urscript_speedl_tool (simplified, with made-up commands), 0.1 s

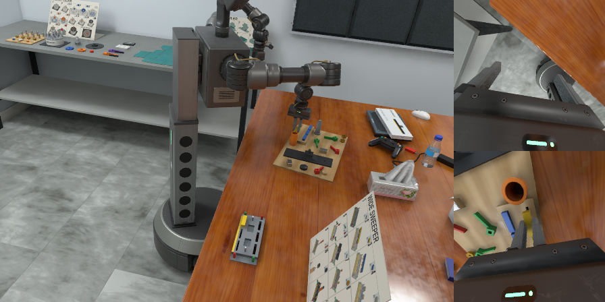R 427 906 1723, 0 100 0, -91 0 41, 13. L 240 783 2244, 0 100 0, 23 0 -97, 110. Base. Camera 975, 4 53 85, 100 -7 0

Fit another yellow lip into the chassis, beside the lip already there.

right: speedl(in_tool([0.081, -0.031, -0.129, 0.00, 0.00, 0.00]), a=5)
right: rq_move(255)
left: speedl(in_tool([0.000, 0.000, 0.000, 0.00, 0.00, 0.00]), a=5)
left: rq_move(0)
set_base([0.000, 0.000, 0.00])
